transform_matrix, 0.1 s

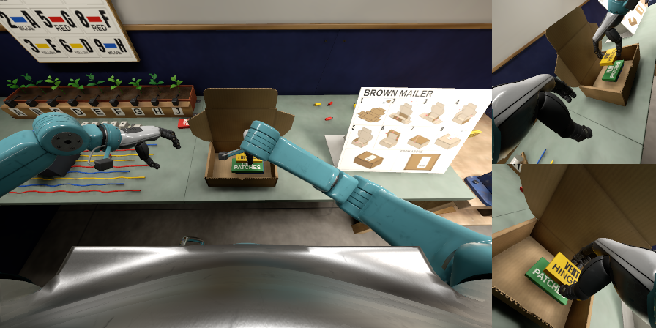R 432 -13 103, 1 0 -100, 100 2 1, 45, tips 15 16 124, 21 75 126, 4 75 126. L 395 248 152, 0 -21 -98, -82 56 -12, 70, tips 15 -4 124, 21 -89 125, 4 -89 126. Base. Head 0 57. Camera 95 0 565, 54 0 -84, 0 -100 0
right matrix: -0.016 1.000 0.011 0.432 1.000 0.016 0.001 -0.013 0.001 0.011 -1.000 0.103; gripper: 0.045; thumb: 0.015 0.016 0.124; index: 0.021 0.075 0.126; middle: 0.004 0.075 0.126
left matrix: -0.570 -0.821 0.000 0.395 -0.804 0.558 -0.207 0.248 0.170 -0.118 -0.978 0.152; gripper: 0.070; thumb: 0.015 -0.004 0.124; index: 0.021 -0.089 0.125; middle: 0.004 -0.089 0.126
base: 0.000 0.000 0.000
head: 0.000 0.998

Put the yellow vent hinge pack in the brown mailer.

right matrix: -0.016 1.000 0.011 0.432 1.000 0.016 0.001 -0.012 0.001 0.011 -1.000 0.098; gripper: 0.030; thumb: 0.017 0.034 0.121; index: 0.021 0.064 0.124; middle: 0.004 0.066 0.123
left matrix: -0.570 -0.822 -0.001 0.395 -0.804 0.558 -0.207 0.248 0.170 -0.117 -0.978 0.152; gripper: 0.071; index: 0.021 -0.090 0.125; middle: 0.004 -0.090 0.125
